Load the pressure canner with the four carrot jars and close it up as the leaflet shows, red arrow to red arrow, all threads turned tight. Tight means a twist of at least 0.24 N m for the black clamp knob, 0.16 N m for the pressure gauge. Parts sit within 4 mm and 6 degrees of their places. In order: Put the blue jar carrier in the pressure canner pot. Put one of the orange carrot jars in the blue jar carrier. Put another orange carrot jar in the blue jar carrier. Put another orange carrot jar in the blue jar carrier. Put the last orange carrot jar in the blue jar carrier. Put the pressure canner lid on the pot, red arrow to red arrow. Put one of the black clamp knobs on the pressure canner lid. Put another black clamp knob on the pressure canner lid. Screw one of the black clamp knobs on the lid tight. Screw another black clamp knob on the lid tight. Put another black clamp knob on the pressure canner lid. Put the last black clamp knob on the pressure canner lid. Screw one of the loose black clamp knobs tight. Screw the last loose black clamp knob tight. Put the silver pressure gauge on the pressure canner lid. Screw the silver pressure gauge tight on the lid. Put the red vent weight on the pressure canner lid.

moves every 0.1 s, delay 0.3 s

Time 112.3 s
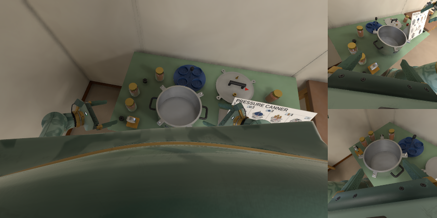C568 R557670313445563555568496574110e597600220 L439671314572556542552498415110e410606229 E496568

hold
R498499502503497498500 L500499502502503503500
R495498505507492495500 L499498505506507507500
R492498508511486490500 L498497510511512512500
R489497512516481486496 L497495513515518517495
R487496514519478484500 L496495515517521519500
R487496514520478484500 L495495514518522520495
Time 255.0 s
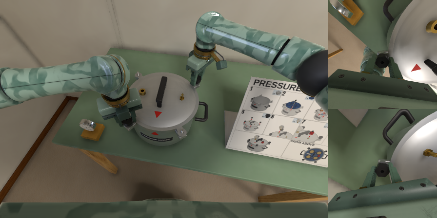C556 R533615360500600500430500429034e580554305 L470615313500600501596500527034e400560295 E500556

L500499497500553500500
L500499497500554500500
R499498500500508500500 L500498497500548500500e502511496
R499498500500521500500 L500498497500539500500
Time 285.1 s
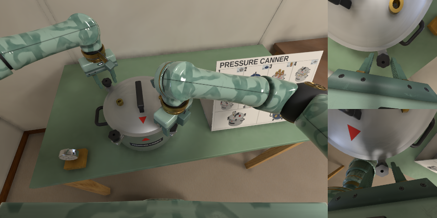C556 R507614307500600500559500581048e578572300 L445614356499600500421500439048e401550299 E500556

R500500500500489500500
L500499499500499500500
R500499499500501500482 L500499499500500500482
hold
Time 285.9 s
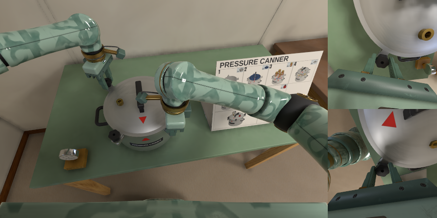C556 R507614307500600500496500600035e577577297 L445614356500600500477500403035e401547299 E500556

R501500500500542500500 L500499501500543500500
R501500500500551500500e503487507 L500499501500552500500
R501499500500553500500 L500499501500554500500
R500499500500552500500e502487506 L501499501500554501500
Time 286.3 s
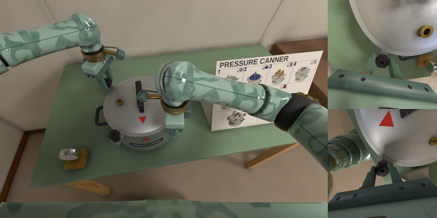C556 R507614307500600500509500600035e577576298 L445614356500600500464500407035e401548299 E500556

R500499500500553500500 L501499502501555501500
R501499500500553500500 L501499502500555500500
R501499500500553500500e501487505 L501499502500554500500
R501499500500553500500 L501499502500554500500
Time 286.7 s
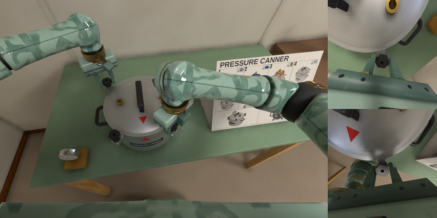C556 R507614307500600500576500564035e578570301 L445614355500600500409500460035e401551298 E500556

R501499500500552500500 L502499502501554500500
R501499500500552499500e500487504 L502499502501555500500
R501499500500553500500 L502499502501555500500
R501499500501553500500 L503499502501555500500
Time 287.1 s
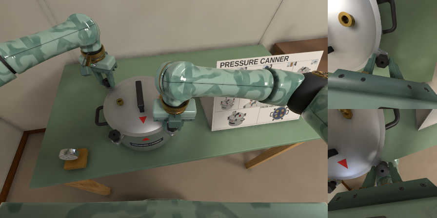C556 R507614307500600500600500491035e579564303 L445614355500600500407500537035e401554298 E500556

R501499500500553499500 L503499501501555500500
R501499500500552500500e499488504 L503499501501554500500
R501499500500553500500 L503499501500554500500
R501499500500553500500 L503499501500555500500
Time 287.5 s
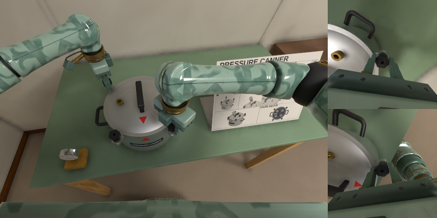C556 R507614307500600500564500423035e580559304 L445615356500600500463500593035e402558297 E500556

R501499500501552500500e499488503 L503499500501555500500
R501499500500553500500 L503499500501554500500
R501499500500554500500 L503499500500555500500
R501499500501553499500e498488502 L503499500500555500500
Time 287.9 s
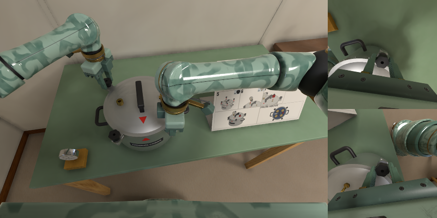C556 R507614307500600500490500400035e579553306 L445614356500600500541500591035e403560297 E500556

R501499500501553500500 L503499500500555500500
R501499500501553500500 L502499499500555500500
R501499500500553500500 L502498499500555501500
R501499500500553500500 L502498499500555501500
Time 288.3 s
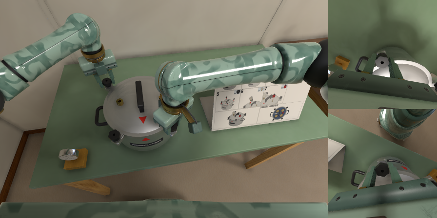C556 R507614307500600500422500437035e579548307 L445614356500600500594500534035e404563296 E500556

R501499500501553499500e496488502 L502498499500555500500
R501499500501553499500 L502498500500555500500
R501498500501550500500 L501498500500551501500
R501498500500531500500 L501498500500532500500
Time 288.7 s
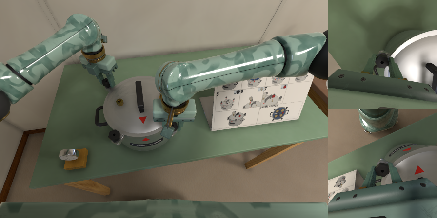C556 R507614307500600500401500510035e578543307 L445615356500600500590500457035e405566296 E500556

L501498500500513500500
hold
hold
R501498500500500500513 L501498500501499500513
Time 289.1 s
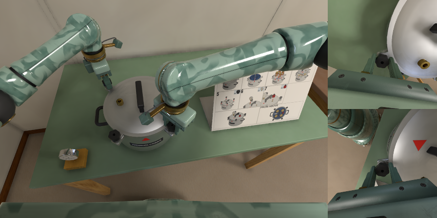C556 R507614307500600500428500569035e576538308 L445615356500600500543500410035e406568295 E500556

hold
L501498500500500500500
R500500499
hold
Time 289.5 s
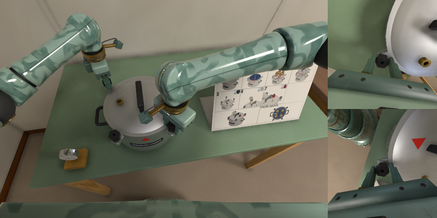C556 R507614307500600500429500571048e577538308 L445615356500600500541500409035e406568295 E500556

hold
hold
L500501499
R500501500500496500500 L500501499500496500500
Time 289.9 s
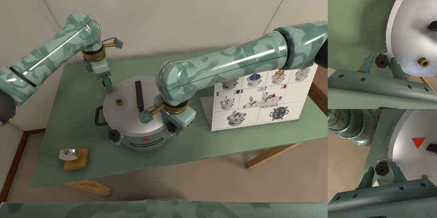C556 R507614307500600500429500570048e576538308 L445614356500600500541500409048e406568295 E500556

R500501500500478500500 L500500500500478500500
R500500499500459500500 L500499500500458500500
R500499499500449500500e503512499 L500499499500448500500
R500499499500447500500 L500499499501446500500
R500499500500447500500 L500500500501446500500
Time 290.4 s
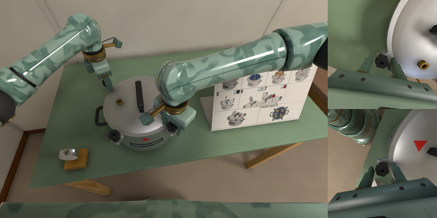C556 R507614307500600500420500560048e576539308 L445615356500600500553500415048e406568295 E500556

R500500500500447500500e502514498 L500500500500446500500
R500500500500448500500 L499499500500447499500
R500500499500447500500 L500499499500446499500
R500500499500447500500 L500499499500447500500
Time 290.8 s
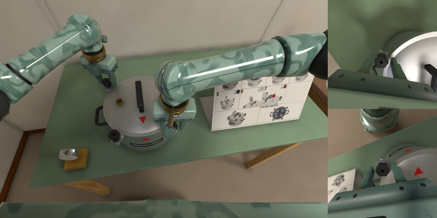C556 R507614307500600500401500487048e578544307 L446615356499600501598501478048e404565296 E500556

R500500500500447500500e501514497 L500499500500446500500
R500499500500448500500 L500499500500447500500
R500499499500447500500 L500499499500446500500
R500500499500447500500 L500500499501446500500
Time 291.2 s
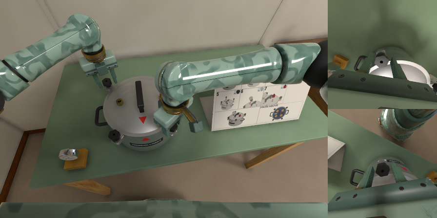C556 R507614307500600500440500420048e579549307 L445615356500600500584500555048e403562296 E500556

R500500499500447500500e501514497 L500500499501446500500
R501500500500448500500 L500499500500447499500
R501500500500448500500 L500499500500447499500
R500499500500448500500e499513496 L500499500500447500500
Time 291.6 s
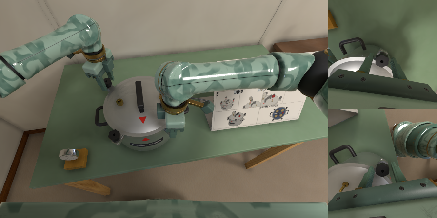C556 R507614307500600500514500401048e579555305 L445615356499600501518500598048e403559297 E500556

R500499499500447500500 L500499499500447500500
R500500499500447500500 L501499499500446499500
R500500499501448500500 L500499499500447499500
R500500500500447500500e499514495 L500500499500446500500
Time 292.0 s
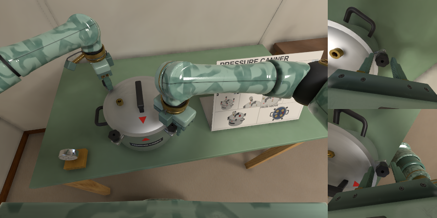C556 R507614307500600499580499440048e579560304 L445615356499600501442499582048e402556297 E500556

R500500500500447500500 L500499500500446500500
R500500499500448500500 L500499500501447499500
R500499499500448500500e498513494 L500499499501447499500
R499499499500447500500 L500500499500446500500
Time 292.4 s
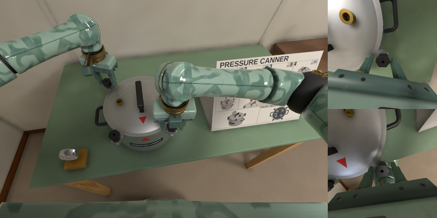C556 R507614307500600500599500515048e579565302 L445615356499600500401499515048e401554298 E500556

R500500499500447500500 L500500500500446500500
R500500500500447500500e497515494 L501499500500446499500
R500500500500451500500 L500499499500450499500
R500500499500469500500 L499499499500468500500
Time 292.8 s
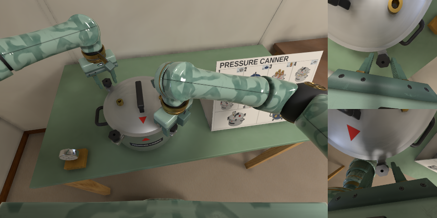C556 R507614307500600500560500580048e578571300 L445615356499600501420500440048e401551299 E500556

R500499499500489500500
L501500500500499500500
R500500500500501500482 L501500500500500500482
hold
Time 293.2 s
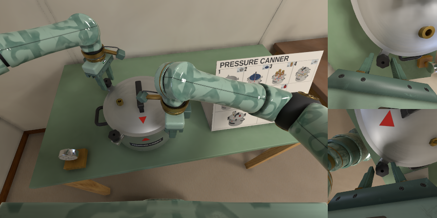C556 R507614307500600500498500600048e577576297 L445614356499600500475500403048e401548299 E500556

L500499499
hold
R500500500500503500500 L500499501501504500500
R500500500500522500495 L500499501501522500495
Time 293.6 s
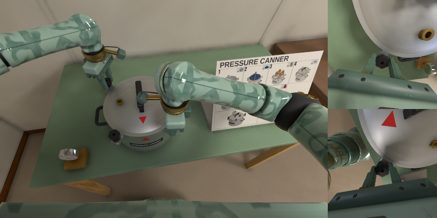C556 R507614307500600500497500600034e577576298 L445615356499600500476500403035e401548299 E500556

R500500500500542500500e503490505 L500499501500542500500
R500500500500551500500 L500499501500552500500
R501500500500553500500 L500499501500555500500
R501500500500553500500e502487505 L500499501500555500500
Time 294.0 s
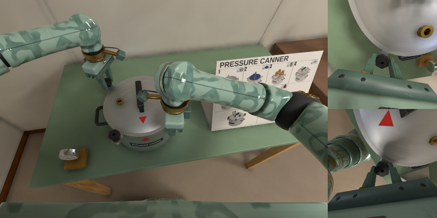C556 R507614307500600500510500599034e577575298 L445615356499600500463500407035e401548299 E500556

R501499500500552500500 L500499502500554500500
R501499500500553500500 L501499502500555500500
R501499500500554500500e501488505 L501499502500555501500
R501499500501553500500 L501499502501554501500
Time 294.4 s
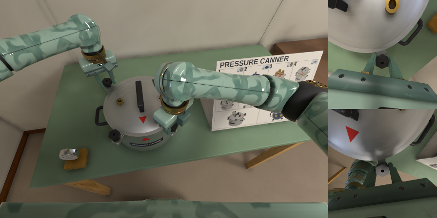C556 R507614307500600500577500564034e579569301 L445615355500600500408500460035e401552298 E500556

R501499500501552500500 L502499502501554500500
R501499500500552500500 L502499502500554500500
R501499500500553500500e500488504 L502499501500555500500
R501499500500553500500 L503499501500555500500
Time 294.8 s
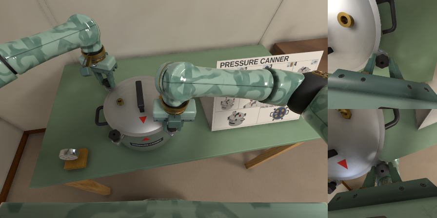C556 R507614307500600500599500490034e579564303 L445615355499600500408499538034e401555298 E500556

R501499500500553500500 L503499501500554500500
R501499500500554500500 L503499501500555500500
R501499500500553500500e499488503 L503498501500555500500
R501499500501553500500 L503498500500555500500
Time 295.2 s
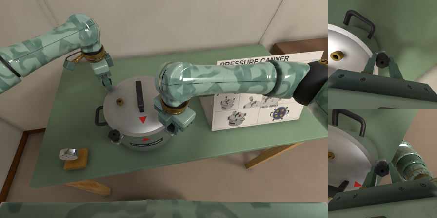C556 R507614306500600500563500423034e580558304 L445615355499600500463500593034e402558297 E500556

R501499500501553500500 L503498500500554500500
R501499500500553500500e498489502 L503498500500555500500
R501499500500553500500 L503498500500555500500
R501499500501553499500 L503498500500555500500
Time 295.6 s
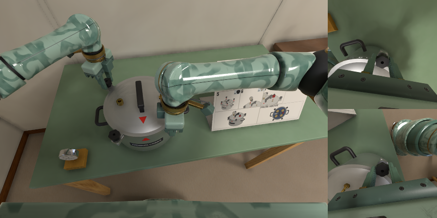C556 R507614306500600500489500401034e579553306 L445615356499600500541500591034e403561297 E500556

R501499500501553499500 L503498499500555500500
R501499500500552500500e498489502 L502498499499554500500
R501499500501552500500 L502498499499554500500
R501499500501552500500 L502498499500554501500
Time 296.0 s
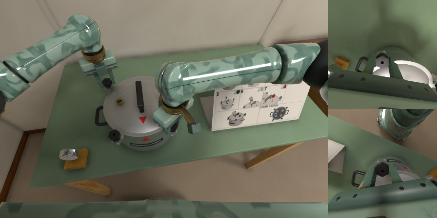C556 R507615307500600500421500439034e578548307 L445615356499600501594500534034e404564296 E500556

R501499500500553500500 L502498499500555501500
R501499500500553500500e497489501 L502498499500555501500
R501499500501550500500 L501498500500551500500
R501498500501531500500 L501498500500532500500
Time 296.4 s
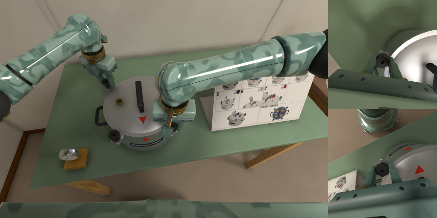C556 R507614306500600500401500512034e577542308 L445615356500600500590500456034e405566295 E500556

R501498500500511500500 L501498500500512500500
hold
hold
R501500499500500500500
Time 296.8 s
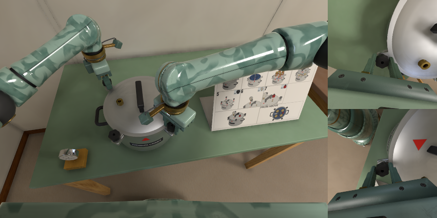C556 R507615307500600500429500570034e576538308 L445615356500600500544500410034e406568295 E500556

hold
hold
hold
R501500500500500500500
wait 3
R501500500500499500514 L501498500500500500514
hold
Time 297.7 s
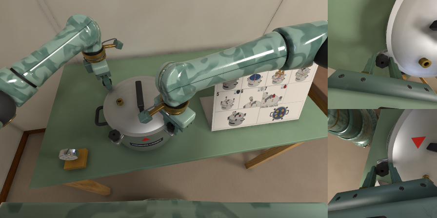C556 R507615307500600500431500572034e576538308 L445615356500600500542500409034e406568295 E500556

R500499499
R499499499500500500500
hold
R500500499
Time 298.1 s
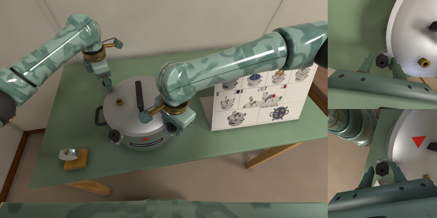C556 R507615307500600500431500572048e576538308 L445614356500600500542500409048e406568295 E500556

R501500499500499500500 L500500499
R501500500500485500500 L500501499500486500500
R500499500500465499500 L500500499500465500500
R500499500500452499500 L500499500501451500500
R500499499500448500500 L500499500501447500500
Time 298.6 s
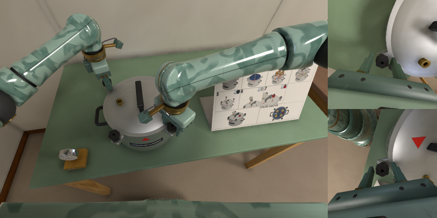C556 R507615307500600500431500572048e576538308 L445615356500600500542500409048e406568295 E500556

R500500499500447500500e505515498 L500499500500447500500
R500500500500447500500 L500499499500446499500
R500500500500447500500 L500499500500446500500
R500500499500447500500 L500500500500446500500
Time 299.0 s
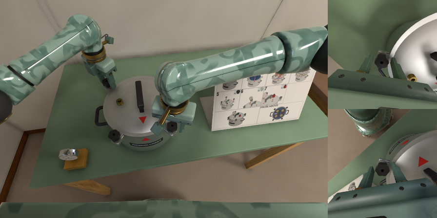C556 R507614307501600500401501517048e577541308 L445615356499600501588501452048e405566296 E500556

R500499499500447500500 L500500499500446500500
R500500500500447499500e502514498 L500499499501446500500
R500499500500447500500 L500499499501447500500
R500500499499447500500 L500499500500447499500
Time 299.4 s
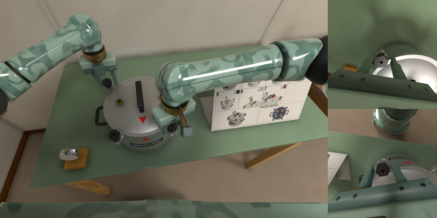C556 R507615307500600500419500442048e578547307 L445615356499600500596501529048e404563296 E500556

R500500499500448499500 L500499500500446499500
R500500500500448500500e500513497 L500500499500446500500
R500500499500448500500 L500499499500447500500
R501500500500447500500 L500499500500446499500
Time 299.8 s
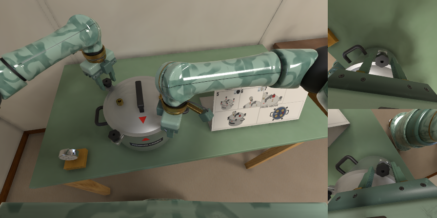C556 R507614307500600500485500401048e579552306 L445615356499600501545500589048e403561297 E500556

R500499500500447500500 L500500500500446499500
R500499499500447500500e500514496 L500499500500446500500
R500499499500447500500 L500499499500447500500
R500500499500447500500 L500499499500446500500
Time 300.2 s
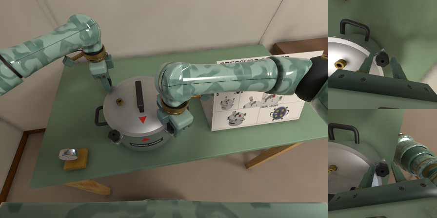C556 R507615307500600500559500419048e579557305 L445615356500600500467500595048e402558297 E500556

R500500500500447500500 L500499499500446500500
R500500500500447500500e499514495 L500500499501446499500
R500500499500448500500 L500500500501447499500
R500500499500448500500 L500499500500447500500
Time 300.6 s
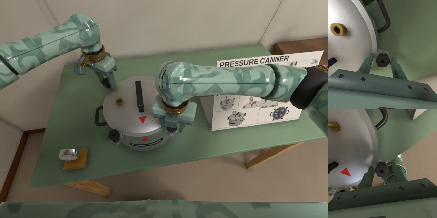C556 R507614307500600500599500485048e579562303 L445615356499600500409499542048e402555298 E500556

R500500500500447500500e498514494 L500499500500446500500
R500500500500447500500 L501499499500446499500
R500499499500447500500 L500499499500446499500
R500499499500448500500e496514493 L500499499500447500500
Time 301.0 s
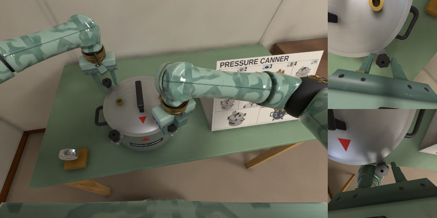C556 R507614307500600500581500559048e579568301 L445615356499600501407499464048e401552298 E500556

R500500499500461500500 L500500500500460500500
R500500499500482500500 L500499500501482500500
L500500499500496500500
R500500500500500500482 L500500499500500500482
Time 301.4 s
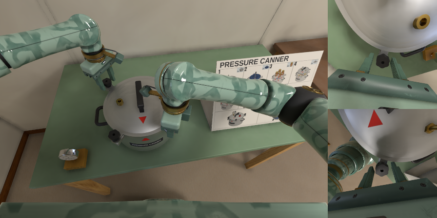C556 R507614307500600500514500599048e578574298 L445615356499600500461500408048e401549299 E500556

R500500500
hold
hold
R500499500500501500500
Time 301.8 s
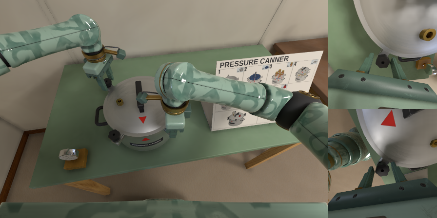C556 R507615307500600500498500600047e577575298 L445615356499600500477500403037e401548299 E500556

R500499500500514500494 L500499500500514500494
R500499500500535500500 L500499500500536500500
R500499500500548500500 L500499501500550500500
R500499500500552500500e502488506 L501499501500553500500
R500499500501553500500 L501499501500553500500
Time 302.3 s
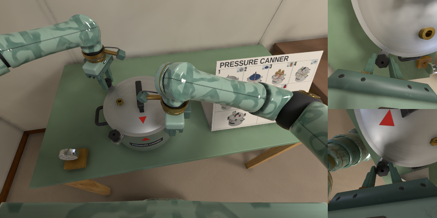C556 R507615307500600500506500600035e577575298 L445615356499600500469500405035e401549299 E500556

R500499500501553500500 L501499501500554500500
R500499501500553500500e501487505 L501499501500554501500
R500499501500553500500 L501499501500555501500
R501499501501553500500 L501499501500555501500
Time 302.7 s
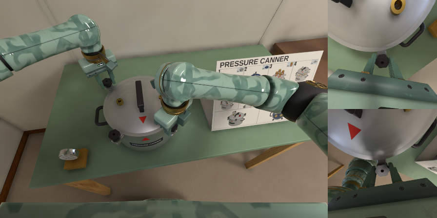C556 R507615307500600500573500569035e579569301 L445615355500600501412500452035e401552298 E500556

R501499501501553499500 L502499501500554501500
R501499501500553499500e500488504 L502499501500554501500
R501499501500554500500 L502499501500555501500
R501499501500552500500 L502499501500553500500
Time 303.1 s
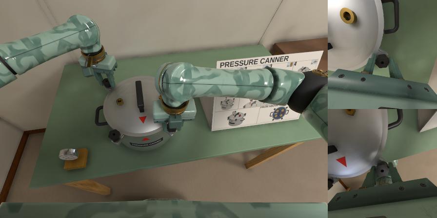C556 R507615307500600500600500497035e579563303 L445615355500600500405500531035e401555298 E500556

R501499501500553499500 L503499501500554500500
R502499501501553499500e499488504 L503499501500554500500
R502499501501552500500 L503499501500554500500
R502499500500553500500 L503499500500554500500
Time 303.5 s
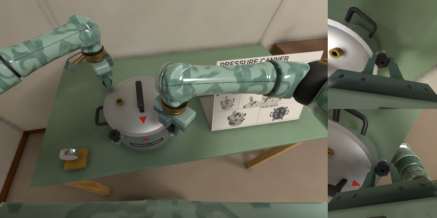C556 R507615307500600500568500427035e580558305 L445615356499600500456500590035e402558297 E500556

R502499500500553500500 L503498500500554500500
R502499500501553500500e499488502 L503498500500554500500
R502499500501552500500 L503498500500553500500
R502499500500552500500 L503498499500554501500
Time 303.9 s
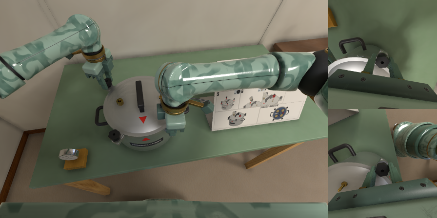C556 R507615307500600500496500400035e579553306 L445615356499600500534500594035e403561297 E500556

R502498500500553499500 L502498499500554501500
R502498500500553499500e497488502 L502498499500554501500
R502498500501553500500 L502498499500554501500
R501498500501553500500 L502498499500554501500
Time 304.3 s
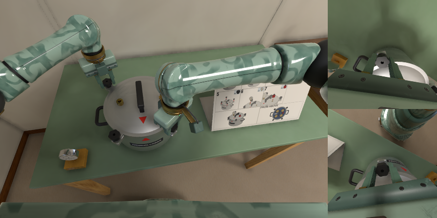C556 R507615307500600500426500432035e579548307 L445615356500600501591500541035e404563296 E500556

R501498499500552500500 L502498499500553501500
R501498499500553500500 L502498499500555501500
R501498499500553500500e496488501 L501498499500555501500
R501498500500540500500 L501498499500541501500
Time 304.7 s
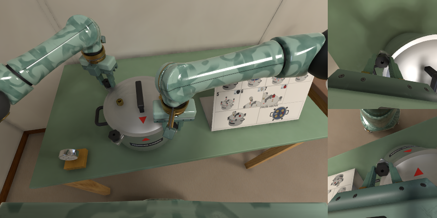C556 R507615307500600500400500505035e577543307 L445615356500600501593500464035e405566295 E500556

R501498500500517499500 L501498500500518500500
R501498500500504499500
hold
R500498500500500500513 L501498500500500500513
